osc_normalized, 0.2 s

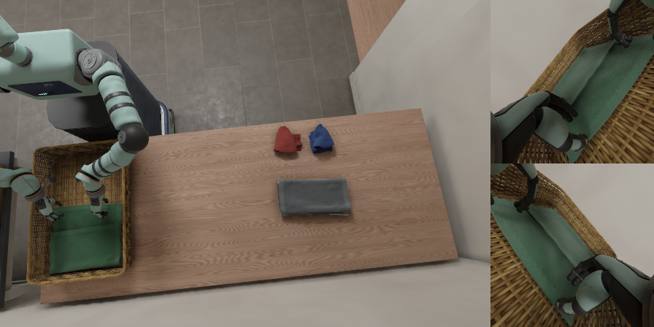R 541 -97 46, 7 1 -100, 99 14 7, 33, tips 12 17 104, 18 62 105, 3 62 105. L 547 93 45, 7 -1 -100, -98 18 -7, 33, tips 12 -17 104, 18 -62 105, 4 -62 105. Base. Camera 643 700 1186, -20 0 -98, 9 100 -1

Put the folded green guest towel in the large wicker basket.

[-0.022, -0.006, -0.031, 0.002, 0.012, 0.000, 0.20, 0.000, 0.000, 0.000, 0.000, 0.000, 0.000, 0.000, 0.000, 0.000, -0.025, 0.012, -0.032, 0.000, 0.000, 0.000, 0.19, 0.000, 0.000, 0.000, 0.000, 0.000, 0.000, 0.000, 0.000, 0.000, 0.000, 0.000, 0.000]
